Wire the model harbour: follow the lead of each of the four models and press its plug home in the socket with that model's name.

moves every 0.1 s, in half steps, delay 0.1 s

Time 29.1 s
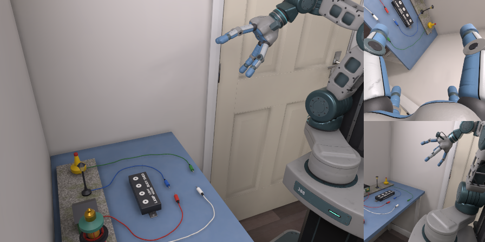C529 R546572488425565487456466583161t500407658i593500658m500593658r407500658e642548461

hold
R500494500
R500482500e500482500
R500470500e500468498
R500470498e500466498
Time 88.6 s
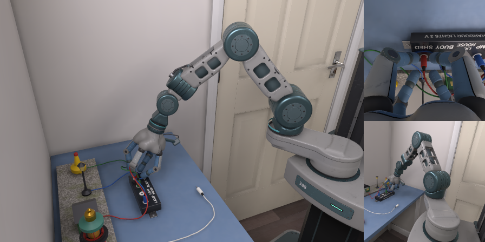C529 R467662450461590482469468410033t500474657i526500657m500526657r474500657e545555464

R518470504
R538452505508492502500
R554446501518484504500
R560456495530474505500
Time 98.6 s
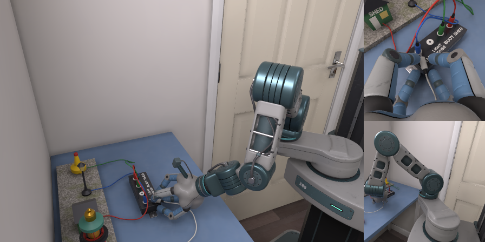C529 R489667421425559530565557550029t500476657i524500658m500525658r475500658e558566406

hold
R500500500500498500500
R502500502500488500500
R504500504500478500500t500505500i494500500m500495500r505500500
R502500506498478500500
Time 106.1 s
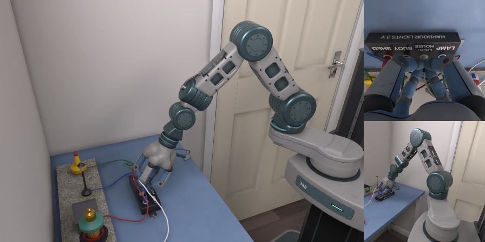C529 R475663432454587480471464411004t500490656i509500657m500513658r486500658e551553457

R500512500
R500508500r514500492
R500504500t500501498i495500496m500493495r508500494
R500500500t500491500i507500499m500504498r497500498
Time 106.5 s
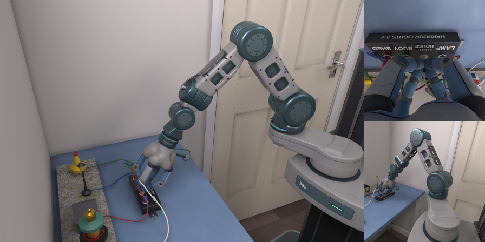C529 R475663432455587480471465411005t500489656i510500657m500513658r485500658e551553457

R500498500t500485501i515500501m500512500r489500500
Rt500486501i517500501m500513500r488500500
R500496500t500492501i511500502m500512501
Rm500509500r496500500
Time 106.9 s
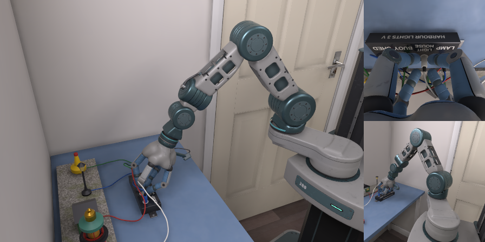C529 R475663432456587480471465411032t500474657i525500657m500525657r474500657e551552457

Ri501500500r499500500
hold
R500498498m500502501
Rm500501501
Rm500500501
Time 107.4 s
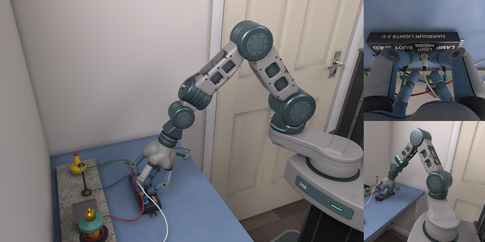C529 R475662432456587480471465411037t500474657i526500657m500530657r473500657e551552457

R500500500m500499501
R502498500m500498500
R508486504m500498500
R514466508m500498500
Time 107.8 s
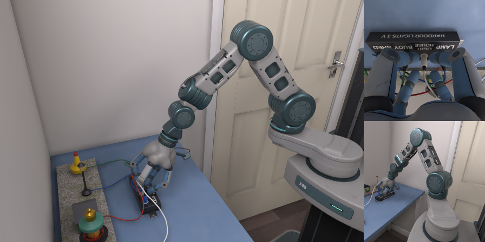C529 R475662432456587480471465411036t500474657i526500657m500528658r473500657e552552457

R522432511
R526404515502500498500t500494500i506500500m500505500r494500500
R514396516504500496500t500485500i515500500m500514500r485500500
R498408510504500494500
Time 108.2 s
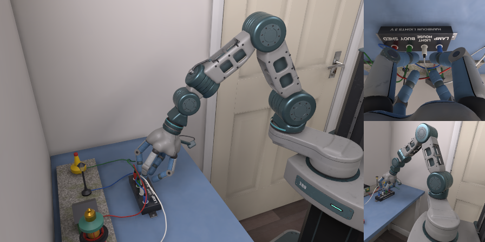C529 R480646435456588481471466411041t500470658i529500657m500530658r470500657e565544460

R488434504e522492509
R488460502
R492480502
R496494498
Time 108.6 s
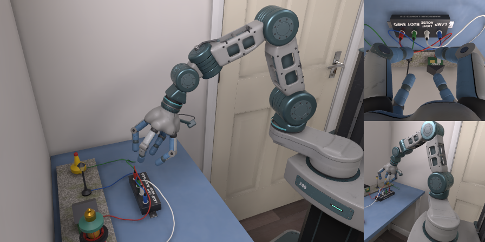C529 R478634436458589482470468410063t500459658i541500657m500541658r459500657e568543461

hold
hold
hold
hold
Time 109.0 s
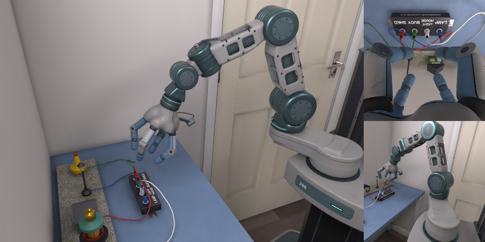C529 R478633436458589482470468410063t500459658i541500657m500541658r459500657e568543461

hold
hold
hold
hold
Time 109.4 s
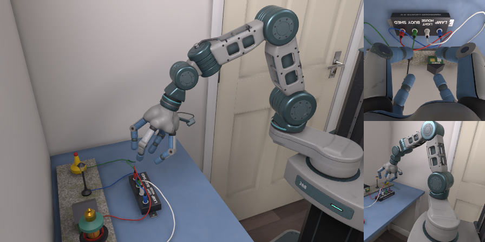C529 R478633436458589482470468410063t500459658i541500657m500541658r459500657e568543461

hold
hold
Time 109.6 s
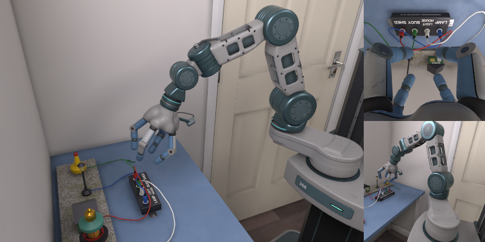C529 R478633436458589482470468410063t500459658i541500657m500541658r459500657e568543461

hold
hold
hold
hold
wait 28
done
